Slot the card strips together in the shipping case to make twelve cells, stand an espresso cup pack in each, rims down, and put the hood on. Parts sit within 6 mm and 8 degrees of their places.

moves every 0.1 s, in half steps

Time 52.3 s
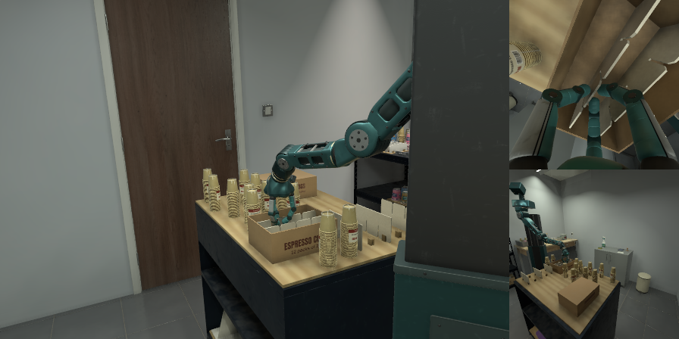C513 R520610539499600506542506410014t500484652i513507652m487508652e574534475

hold
hold
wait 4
R499500503
R499498503
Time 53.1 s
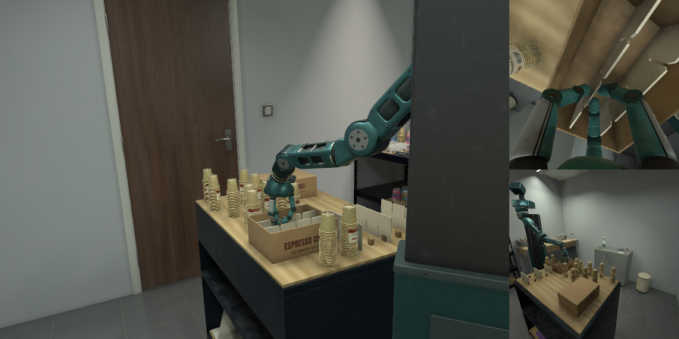C513 R520610539499600506542506410014t500484652i513507652m487508652e574534475

R499494503
R500490500
R502488499
R502488499
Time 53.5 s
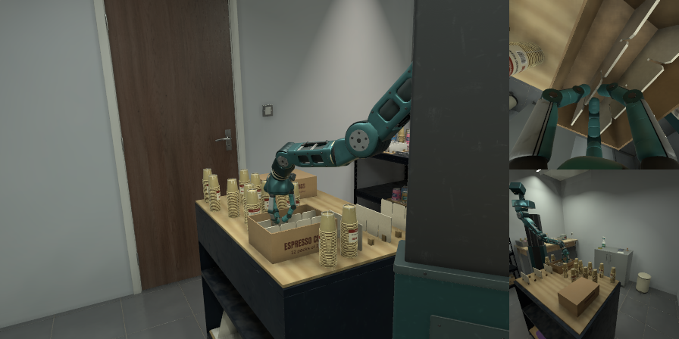C513 R520608539499600506542506410014t500484652i513507652m487508652e574535475

R500492500
hold
hold
hold
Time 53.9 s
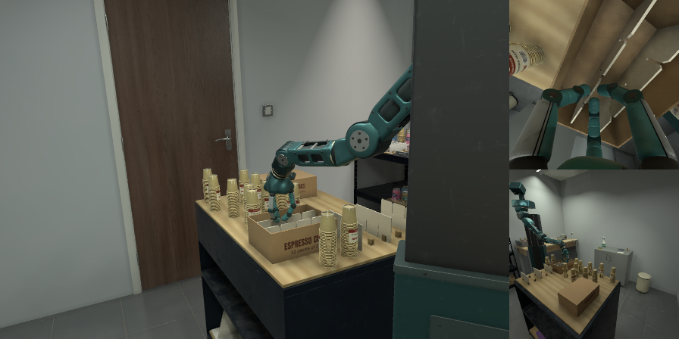C513 R520607539499600506542506410014t500484652i513507652m487508652e574535475

hold
hold
hold
hold
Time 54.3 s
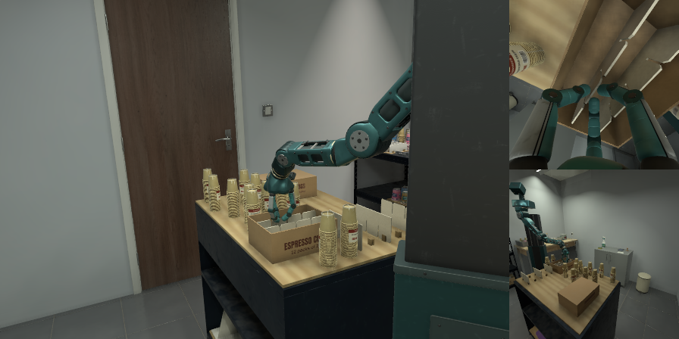C513 R520607539499600506542506410014t500484652i513507652m487508652e574535475

hold
hold
hold
hold
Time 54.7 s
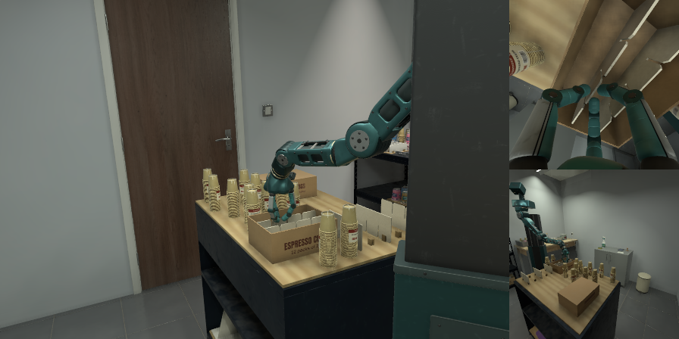C513 R520607539499600506542506410014t500484652i513507652m487508652e574535475

R500502500
R500506500
R500508500
R500508500
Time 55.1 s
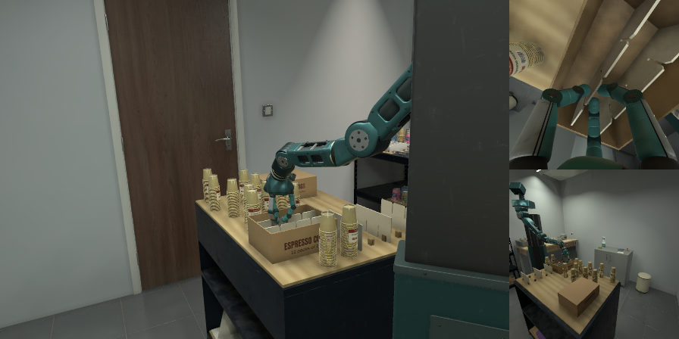C513 R520608539499600506542506410014t500484652i513507652m487508652e574535475

R500508500
R500508500
hold
hold
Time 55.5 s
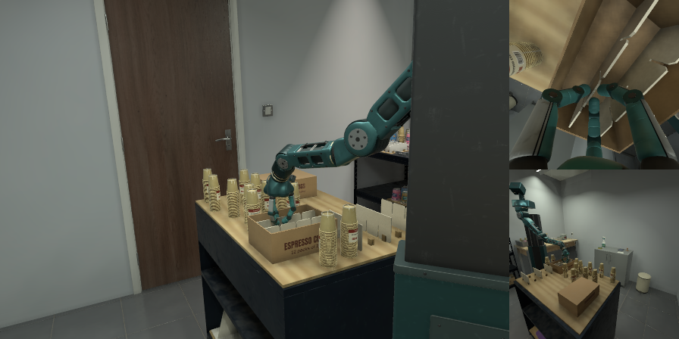C513 R520610539499600506542506410014t500484652i513507652m487508652e574534476

hold
hold
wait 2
R502500499
hold
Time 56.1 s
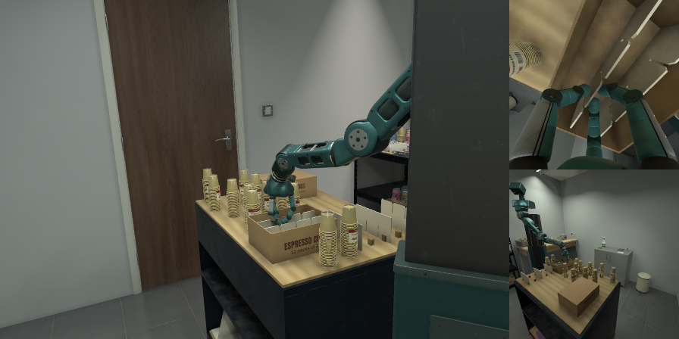C513 R520610539499600506542506410014t500484652i513507652m487508652e574534476

R501500497
hold
hold
hold
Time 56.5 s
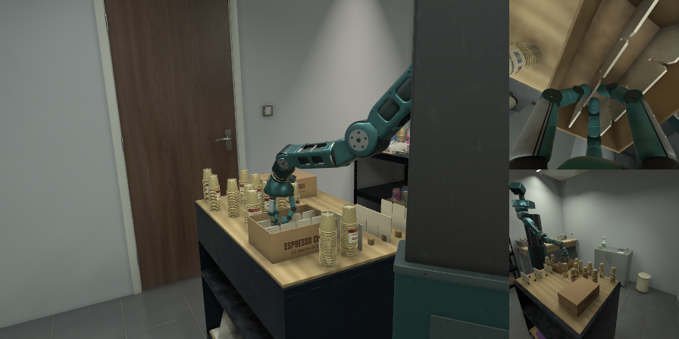C513 R520610539499600506542506410014t500484652i513507652m487508652e574534475

hold
hold
hold
hold
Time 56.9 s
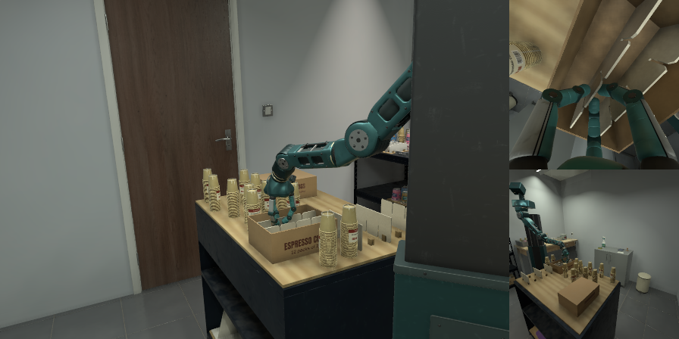C513 R520610539499600506542506410014t500484652i513507652m487508652e574534475

hold
hold
hold
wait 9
R501500502
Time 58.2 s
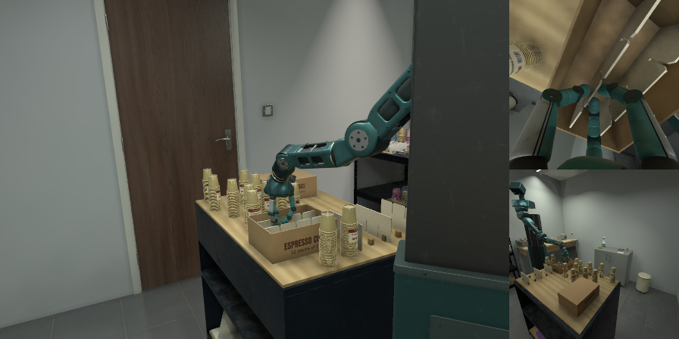C513 R520610539499600506542506410014t500484652i513507652m487508652e574534475

R501496502
R500490500
R500488500
R500488500
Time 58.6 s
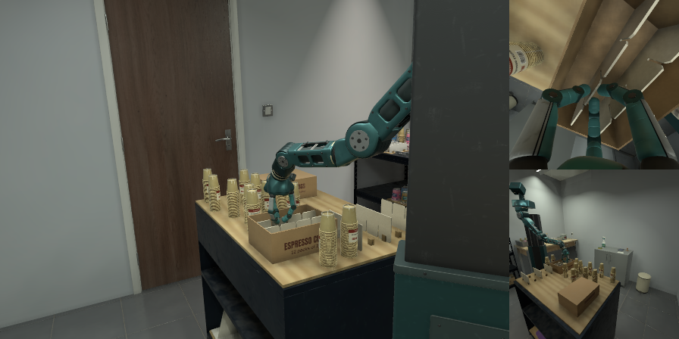C513 R520608539499600506542506410014t500484652i513507652m487508652e574535475

R500492500
R500496500
hold
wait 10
R500498500
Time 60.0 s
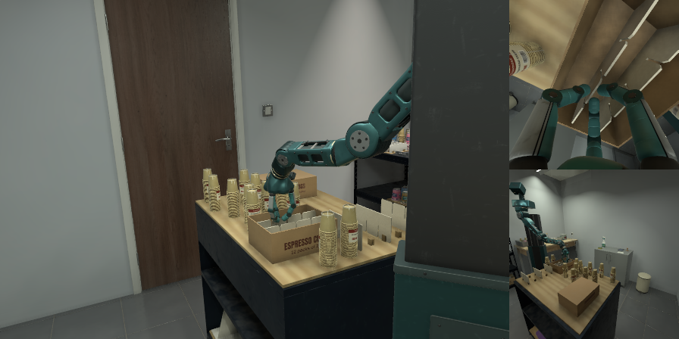C513 R520607539499600506542506410014t500484652i513507652m487508652e574535475

R500496500
R500492500
R502490499t500497500i503502500m497502500
R502488499t500494500i506504500m494503500
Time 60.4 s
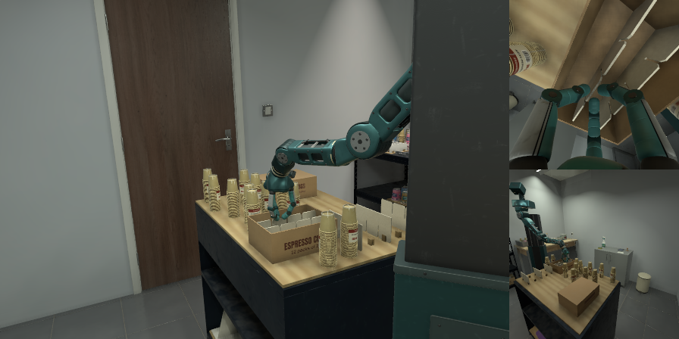C513 R520605539499600506542506410017t500483652i514508652m485508652e575535475

R502486499t500494500
R506478499500504500500
R514470502500508500500
R536476506500520500500
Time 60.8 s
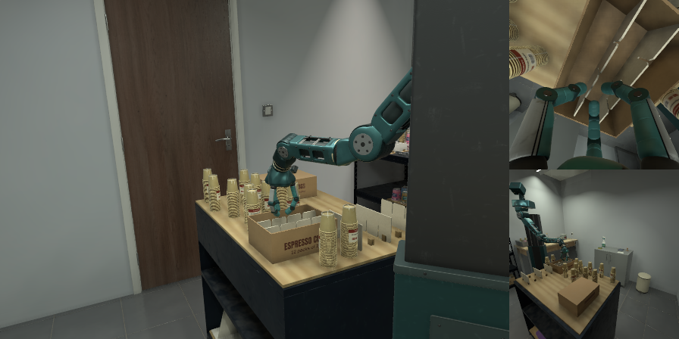C513 R522600540499600506539506408027t500478652i519511652m481511652e576537473

R556488508500532500500
R569496507500538500500
R569496509500538500500
R570496511500538500500
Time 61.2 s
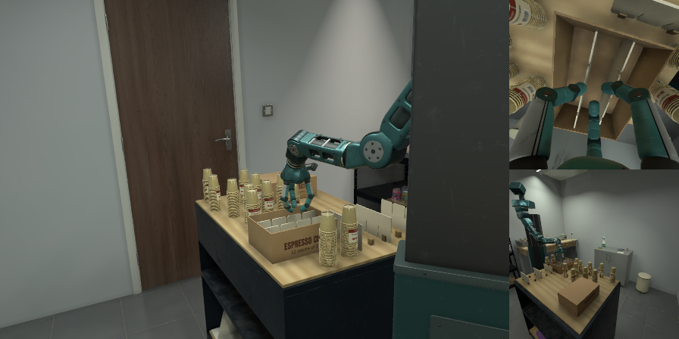C513 R536599541500600506513506401027t500478652i519511652m481511652e582541471

R568498510499538498500
R568496510499540498500
R568496510500540500500
R570496511500538500500
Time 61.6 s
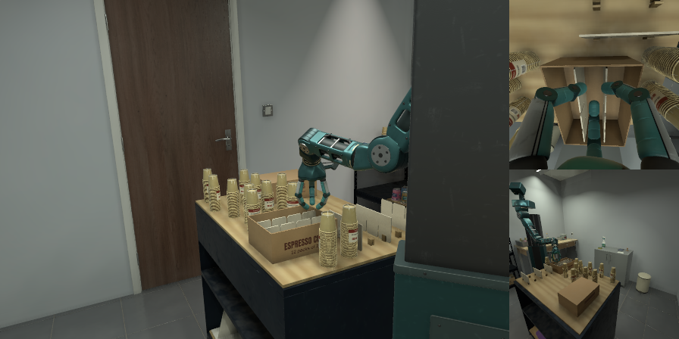C513 R550598543501600506484506401027t500478652i519511653m481511652e587544470

R569498509500538500500
R569496509500538500500
R568496510499538498500
R568498510499538498500
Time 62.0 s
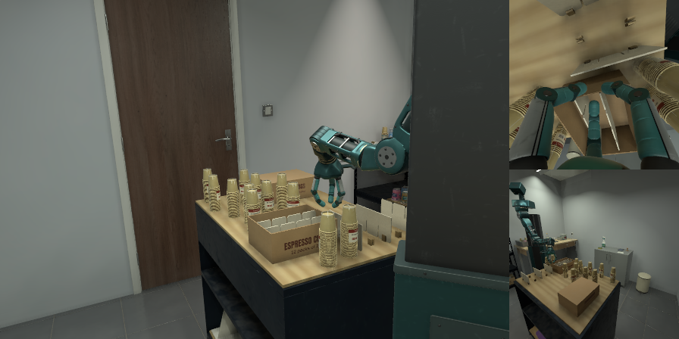C513 R563598545503600505461506408027t500478652i519511653m481511652e591545470

R568498510500538500500
R569498509500540500500
R569496509500538500500
R568494510499538498500
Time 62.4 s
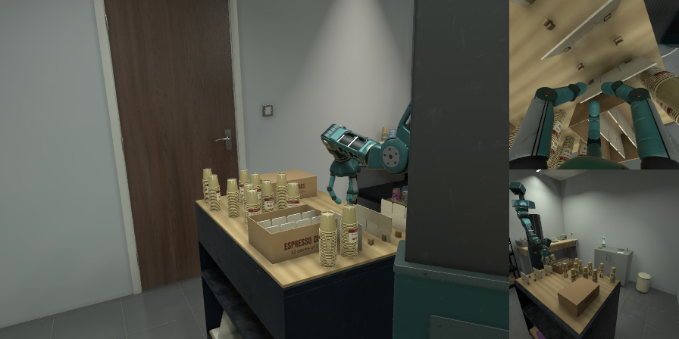C513 R579597547503600504435506424027t500478652i519511653m481511652e595545472

R568496510499538498500
R568496511500538500500
R569498509500538500500
R568498510500538500500
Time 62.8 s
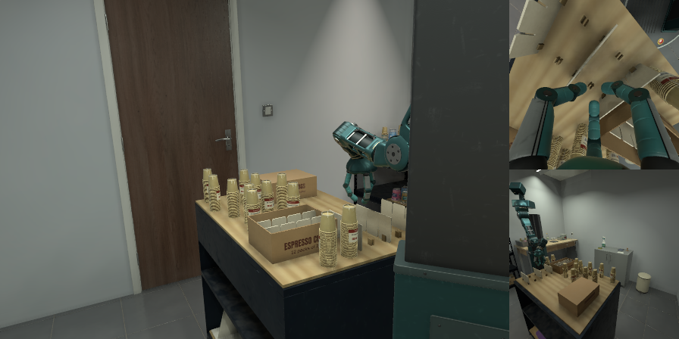C513 R594597548504600503416505445027t500478652i519511653m481511652e599545475

R560500508499536498500
R542506506499524498500
R521514504500512500500
R507512501
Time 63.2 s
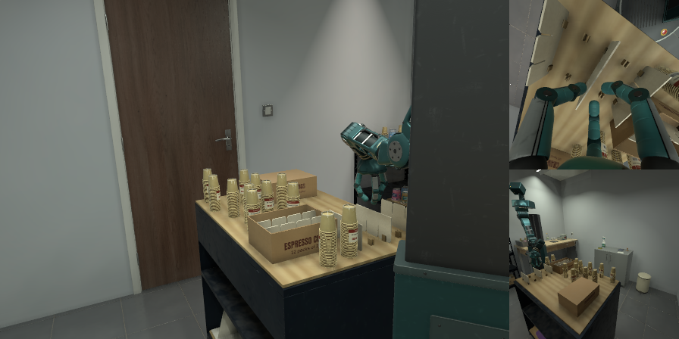C513 R601598549505600502409505458027t500478652i519511653m481511652e602544478

hold
hold
hold
hold
R500518500501500497500
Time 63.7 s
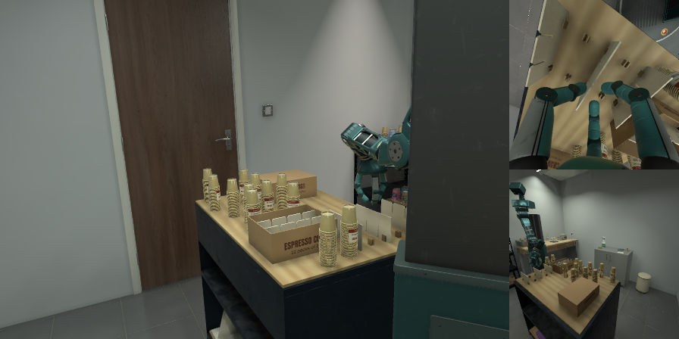C513 R601599550505600502409505458027t500478652i519511653m481511652e602544478

R499534498t500502500i498499500m502499500
R499542498t500504500i496498500m504498500
R498538501t500504500
R500532500t500502499i496498498m503498499
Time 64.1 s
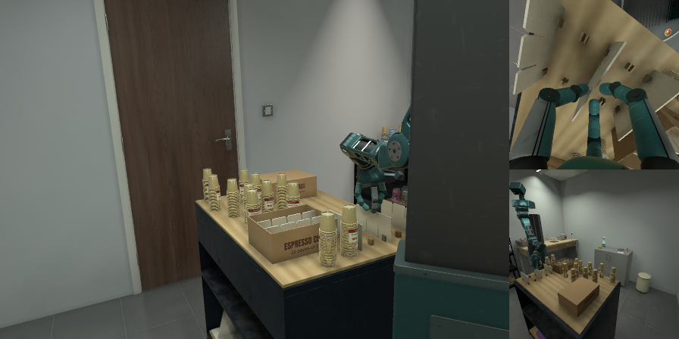C513 R601607549506600502409507459020t500482652i516509653m484509652e601544478

R500526500t500506498i491495496m508495497
R500516500t500501500i498499499m502499499
R500506500502500499500t500505498i494496497m506497497
Rt500498501i504502502m497502502
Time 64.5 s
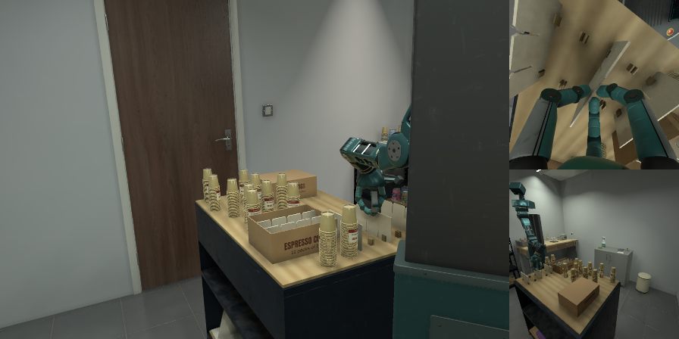C513 R601610549506600503409507459009t500485651i510506650m489506650e601543478

Rt500500501i502501502m499501502
Rt500501502i501500503m500500503
Rt500503501m503499501
Rt500504500i496498500m504498500
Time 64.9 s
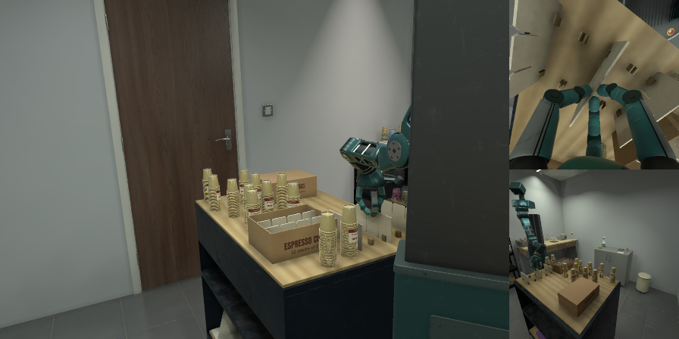C513 R601610549506600503409507459010t500486652i512507653m489506653e601543478

Rt500505500i495497500m505497500
Rt500505500m505497500
Rt500499500i495497500m501500500
Rt500501499m502499499
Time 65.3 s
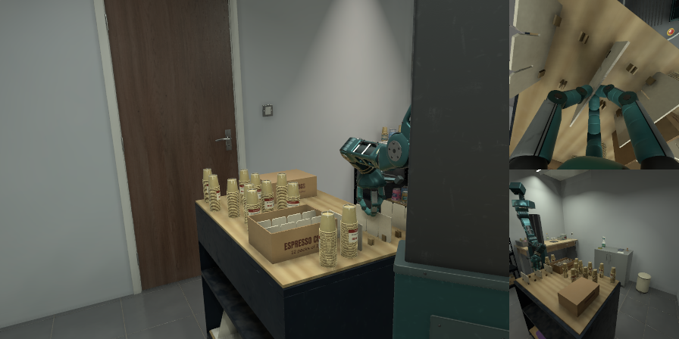C513 R601610549506600503409507459005t500487653i508505654m491505653e601543478

Rt500507496i492496495m508495495
Rt500513494i488493491m514492491
Rt500516492i484491488m517490488
hold
Rm516491490
Rt500514493
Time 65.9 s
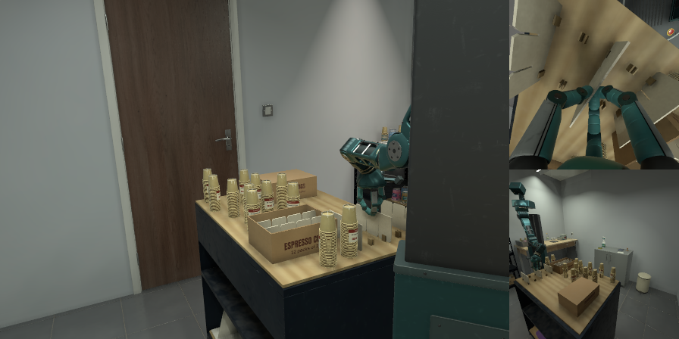C513 R601610549506600503409507459000t500489652i506504652m494504652e601544478

hold
R500496500
R496478500
R488456499
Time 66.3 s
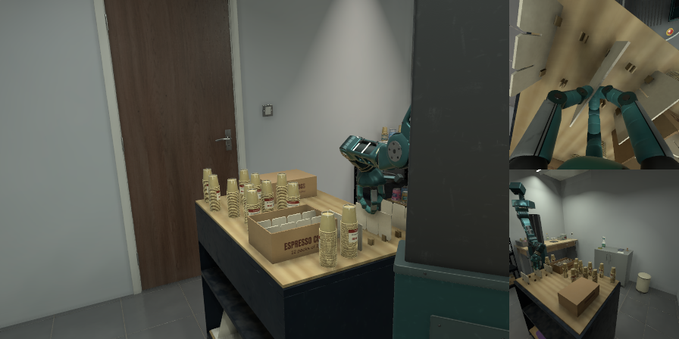C513 R601607549506600503409507459000t500489653i506504652m494504652e601544478

R469436498500494500500
R446424496500488500500
R428418495498484501500
R418420492498482501500
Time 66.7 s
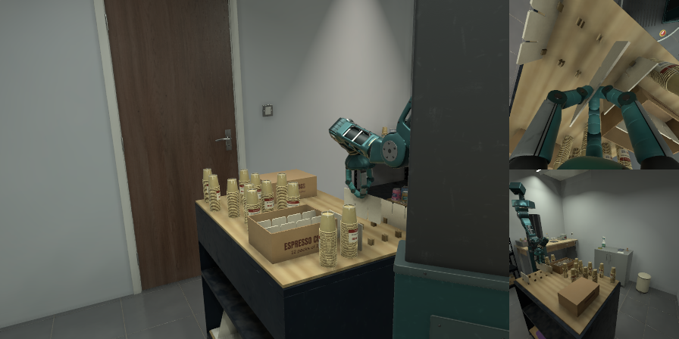C513 R589591548506600504413507451000t500489653i506504652m494504652e597543477

R416420493498482501500
R416420493500484500500
R416420493500484500500
R415422491498482501500
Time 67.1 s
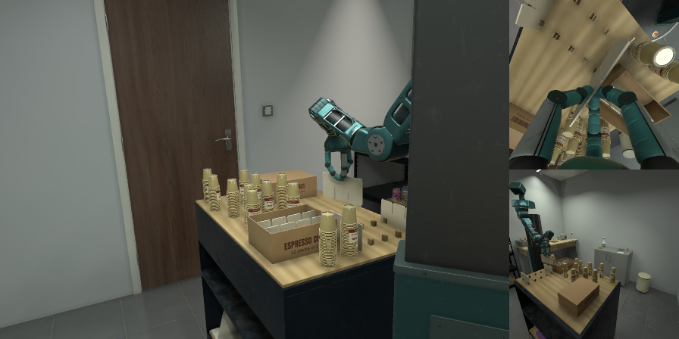C513 R571575547505600505420507441000t500489653i506504652m494504652e588539480

R414420492498482501500
R414420494500482500500
R414422494500482500500
R415422491498484501500
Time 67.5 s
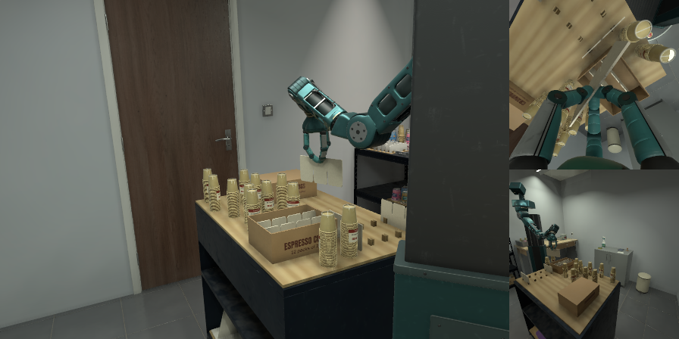C513 R553558546505600505428507431000t500489653i506504652m494504652e577531483

R415420491498484501500
R416420493500482500500
R416420493500482500500
R416420493500484500500
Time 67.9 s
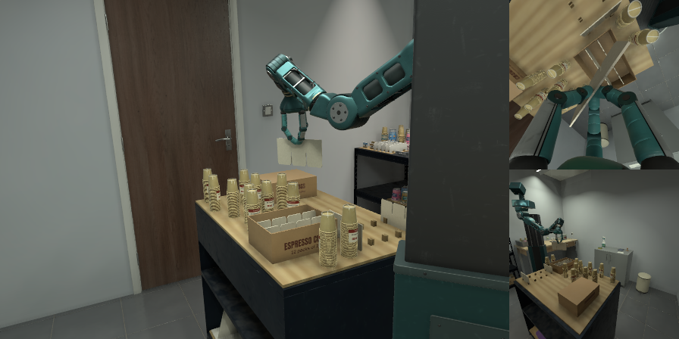C513 R536541544505600505437507422000t500489653i506504652m494504652e565518486

R418422492500484500500
R420424492501484502500
R430432494499484503500
R441444495499488503500
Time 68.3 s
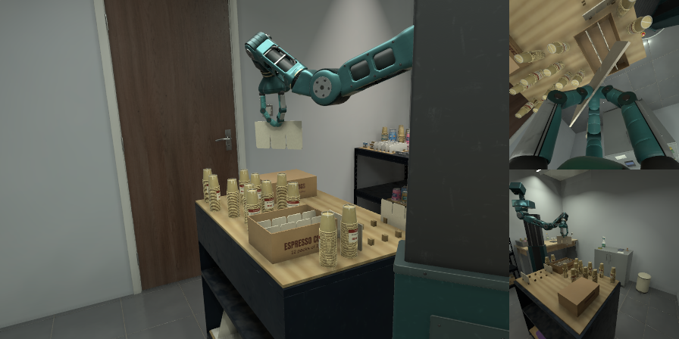C513 R520527543504600505446506416000t500489653i506504652m494504652e554502487

R457460497500492500500
R471472498501494502500
R487484499501496502500
hold
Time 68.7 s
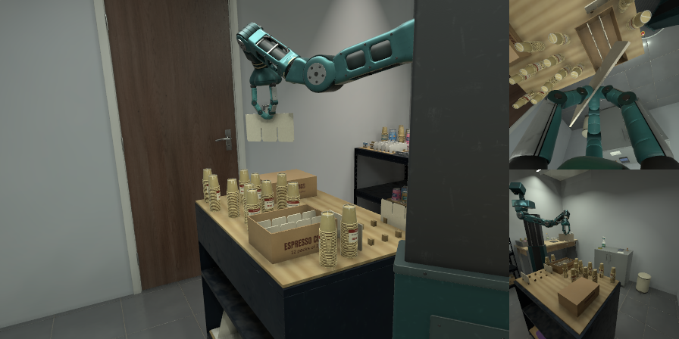C513 R515522543503600505450506414000t500489653i506504652m494504652e550494487

hold
hold
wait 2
B501500497
B502500488
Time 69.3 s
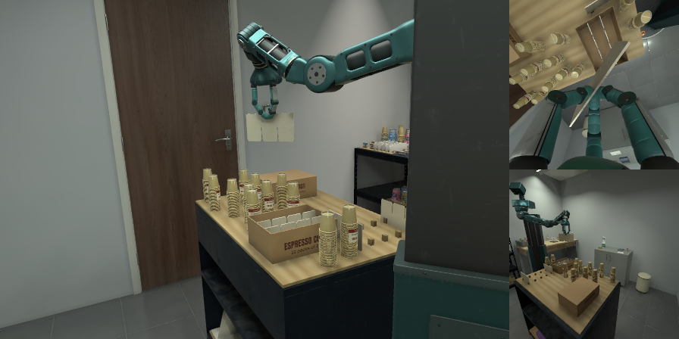C513 R515522543503600506449506414000t500489653i506504652m494504652e550494487

B503500475
B505500461
R505500502 B507500449
R506500504 B509500439
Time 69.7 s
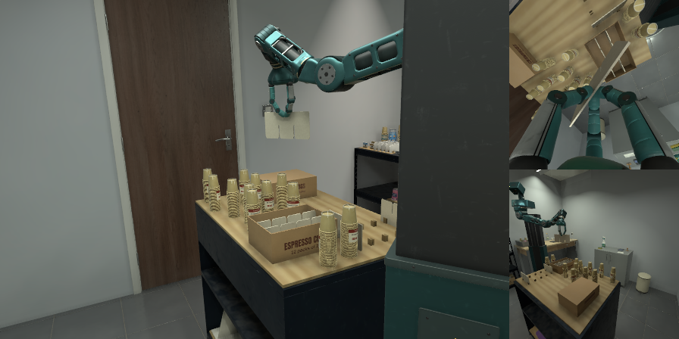C513 R533522555504600505439507421000t500489653i506504652m494504652e559494495

B509499432
B510499427
B510499424
R501498497 B510499423
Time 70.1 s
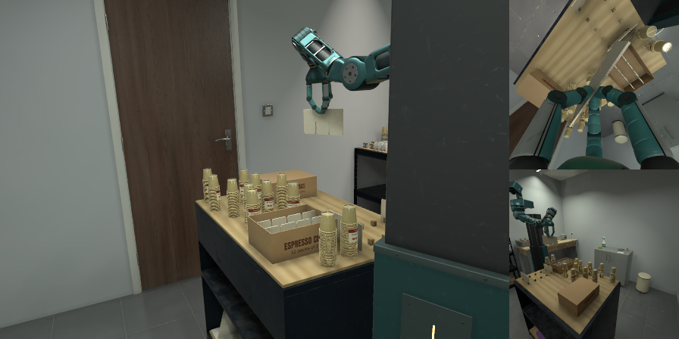C513 R567522572505600504423506436000t500489653i506504652m494504652e579494506

B510499424
B509499428
B508499436
B507499445
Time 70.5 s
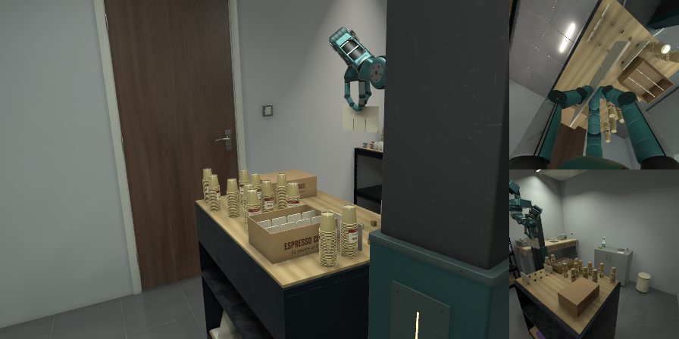C513 R601522580505600503412506453000t500489653i506504652m494504652e600495514

B506499455
R495500498 B504500468
B501500481
R495500498499500498500 B498500493
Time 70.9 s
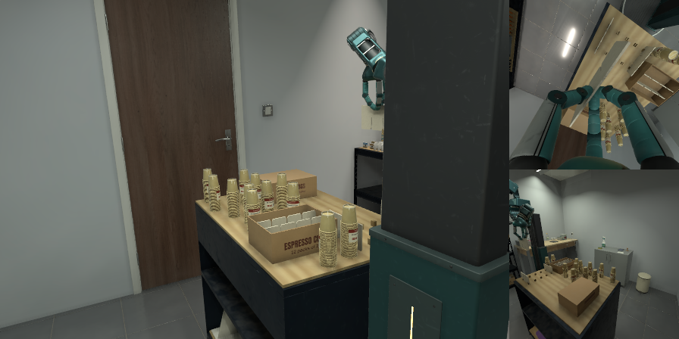C513 R614522581505600503409506460000t500489653i506504652m494504652e610495516

B491500498
R493498499 B481500499
R493498499 B469500496
B459500494
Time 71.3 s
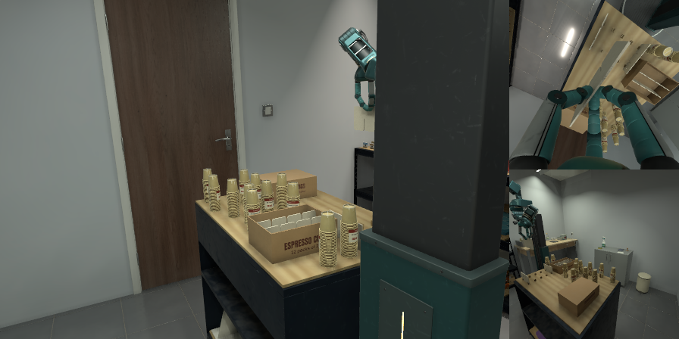C513 R604522578506600502409506459000t500489653i506504652m494504652e602494512

B451500494
B444501495
B437501496
B432501498
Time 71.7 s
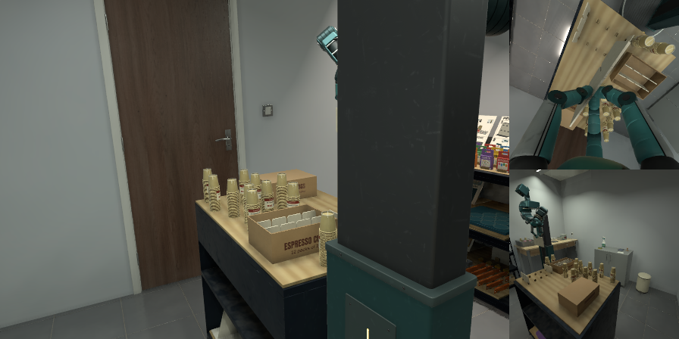C513 R583522565506600502409506459000t500489653i506504652m494504652e583494501

B430501500
B429501500
B430501501
B432501501
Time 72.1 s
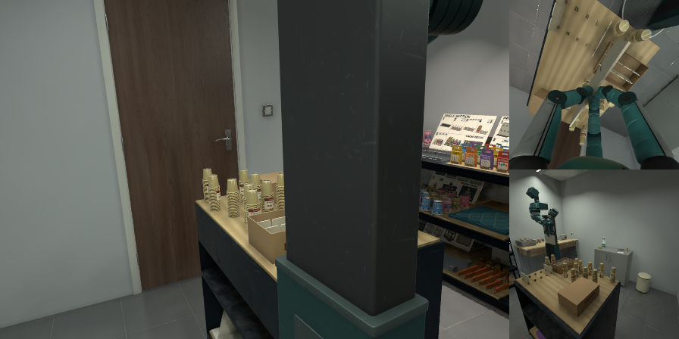C513 R560522552506600502409507459000t500489653i506504652m494504652e557494487

B436501502
B442501502
B450501503
B459501503
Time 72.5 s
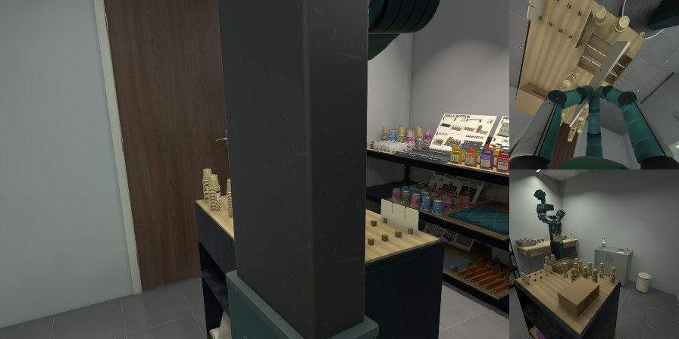C513 R538522540506600503409507459000t500489653i506504652m494504652e536494475

B469501503
B479501503
B490501503
hold
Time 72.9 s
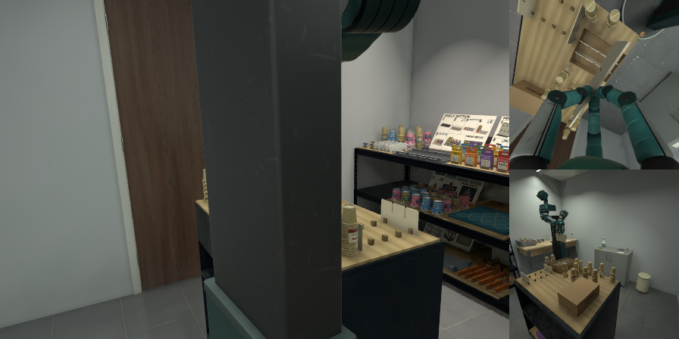C513 R528521535506600503410507458000t500489653i506504652m494504652e527494470

hold
hold
hold
hold
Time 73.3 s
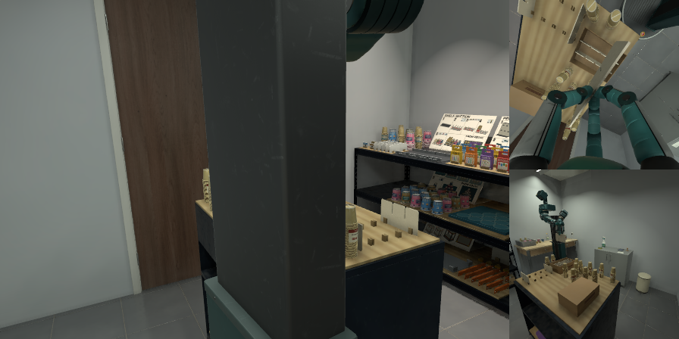C513 R530522536506600502410506458000t500489653i506504652m494504652e527494470

B500500500
R500504500
R503512501e500512500
R503524501e500524500
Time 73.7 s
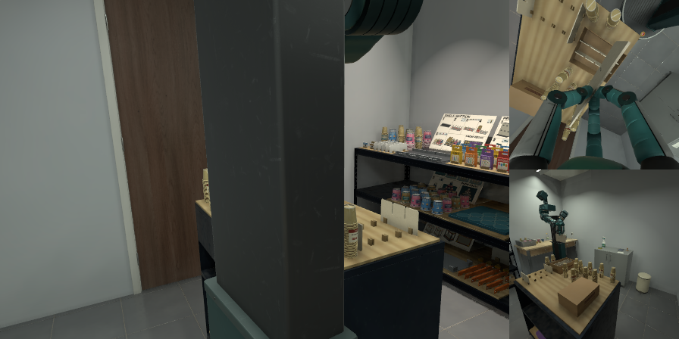C513 R529524536506600502410507458000t500489653i506504652m494504652e527495470

R502532499e500534500
R500538500e500538500
R499548498e499546498
R499552498e499548498
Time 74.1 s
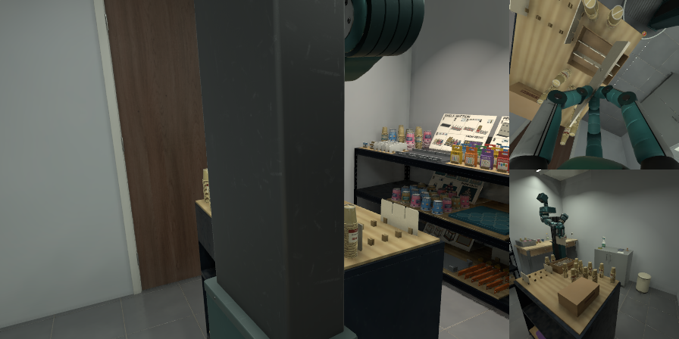C513 R529533536506600502410507458000t500489653i506504652m494504652e527503470

R500546500e499544498
R500540500e500540500
R500538500e500538500
R500538500e500538500
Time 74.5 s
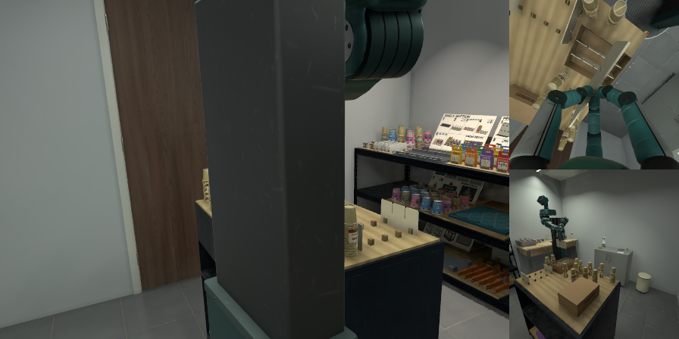C513 R529541536506600502410507458000t500489653i506504652m494504652e527512470

R500536500e500538500
R500540500e500542500
R502542499e500544500
R502542499e500544500
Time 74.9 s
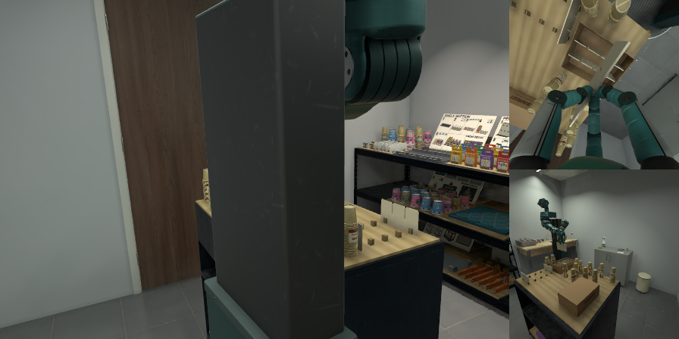C513 R529550536506600502410507458000t500489653i506504652m494504652e527520470

R500544500e500544500
R500546500e500544500
R500542500e500542500
R500542500e500542500
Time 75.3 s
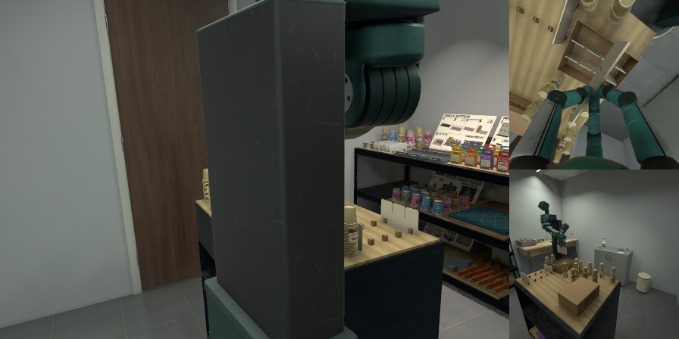C513 R529559536506600502410507458000t500489653i506504652m494504652e527529470

R499542498e500542500
R499540498e500540500
R500534500e500538500
R500540500e500542500
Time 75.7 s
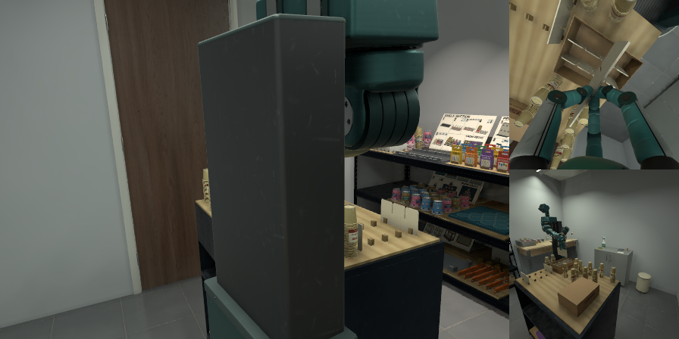C513 R529567536506600503410507458000t500489653i506504652m494504652e527538470

R502544499e500544500
R500542500e500542500
R500540500e500542500
R500540500e500542500
